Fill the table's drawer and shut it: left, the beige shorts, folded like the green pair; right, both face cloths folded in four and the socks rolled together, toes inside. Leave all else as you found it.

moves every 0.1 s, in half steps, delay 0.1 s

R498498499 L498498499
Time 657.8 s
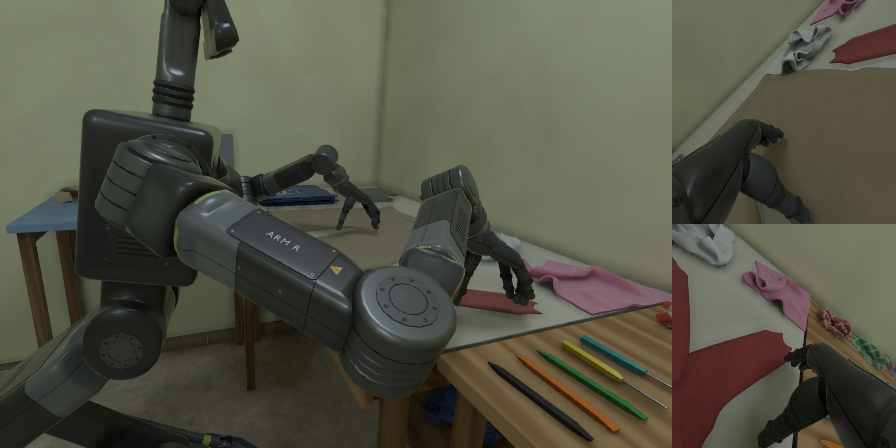C515 R567571407500600500597500524096t515488623i521606624m504606625r487607622l472604602e512544331 L516572525500600500403500476096t515512623i521394624m504394625r487393622l472396602e425555545

L494484508501496498500
L489464524501488498500
L484446535501482498500
L482440540502478496500
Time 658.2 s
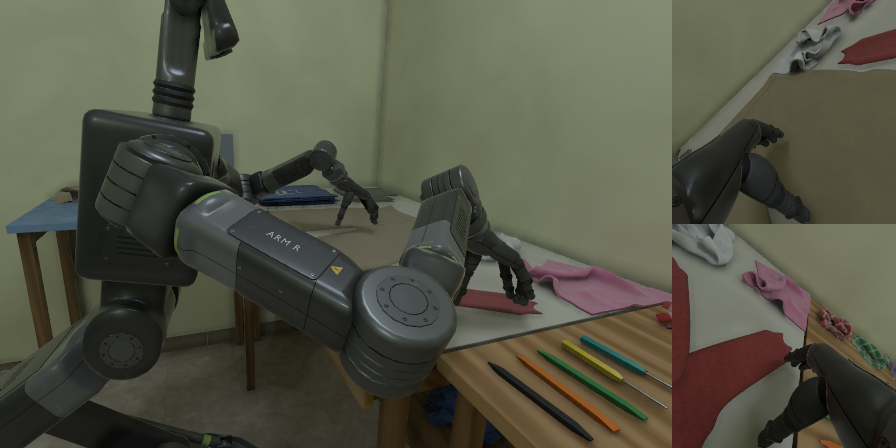C515 R567571407500600500597500524096t515488623i521606624m504606625r487607622l472604602e512544331 L515568529501600500404501471096t515512623i521394624m504394625r487393622l472396602e424553546

L480436544502476496500
L478436547502476496500
R499498497 L478438549502476496500
L476442548502474496500
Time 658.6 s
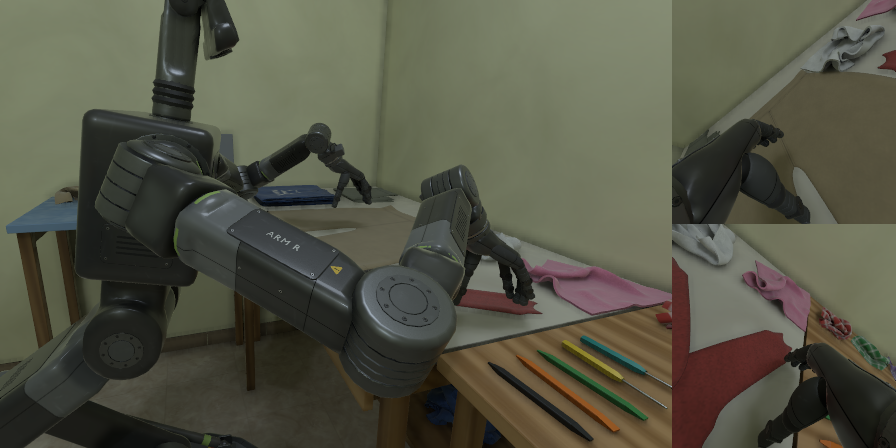C515 R567571407500600500597500524096t515488623i521606624m504606625r487607622l472604602e512544331 L511555538503600502411504455096t515512623i521394624m504394625r487393622l472396602e423547548

L476444548503472497500
L475448550503470499500
L474452552503470499500
L474452552505470498500
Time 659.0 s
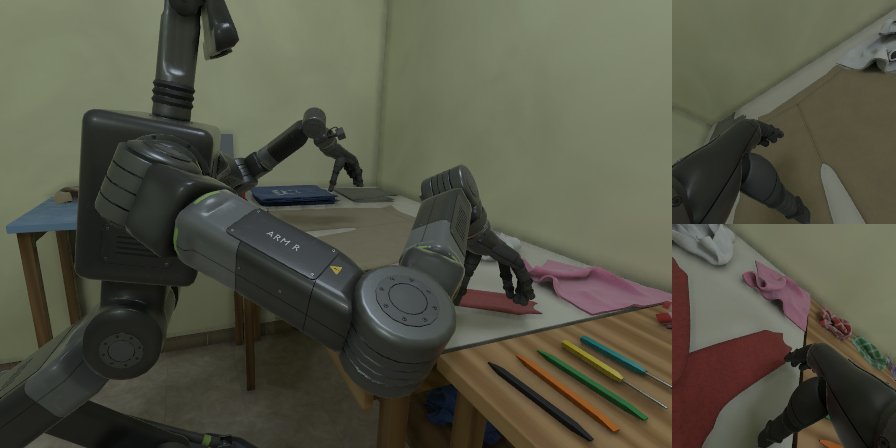C515 R567571407500600500597500524096t515488623i521606624m504606625r487607622l472604602e512544331 L506545549504600504422506438096t515512623i521394624m504394625r487393622l472396602e422542550

L472450553505468498500e496466509
L472450551504468500500e493458510
L470452552504468500500
L471454550505468498500
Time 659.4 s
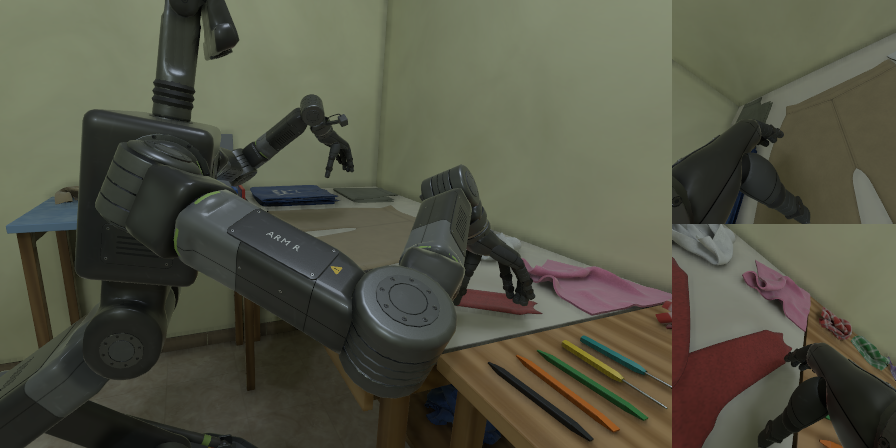C515 R567571407500600500597500524096t515488623i521606624m504606625r487607622l472604602e512544331 L501535561504600508438508422096t515512623i521394624m504394625r487393622l472396602e420535552

L471458550503468497500e500472504
L471458550503468497500e500470504
L470460552505468498500e505478502
L471462549505468498500e511486500
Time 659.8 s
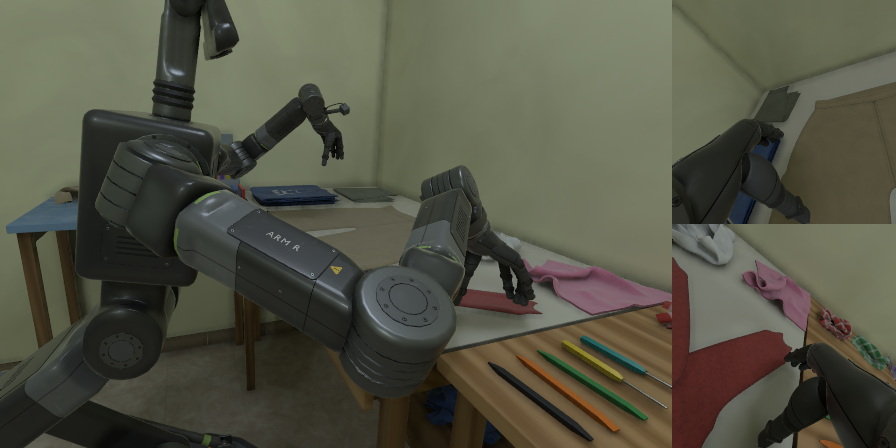C515 R567571407500600500597500524096t515488623i521606624m504606625r487607622l472604602e512544331 L495527572504599511458511410096t515512623i521394624m504394625r487393622l472396602e420529553

L470466546504468500500
L470468546503470499500e504480502
L471474544503472499500e492472503
L472476542505472498500e488468503
